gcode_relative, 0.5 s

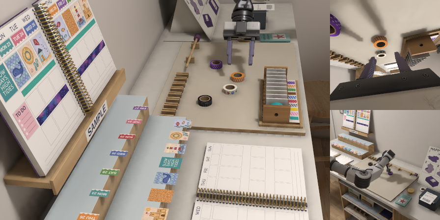R 697 -40 76, -10 64 -76, -99 -16 0, 54. Camera 442 1105 647, 35 -77 -53, -93 -37 -8

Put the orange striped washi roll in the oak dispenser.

G91 G1 X3.8 Y-1.8 Z-14.6 A1.1 B0.4 C0.1 S53.6
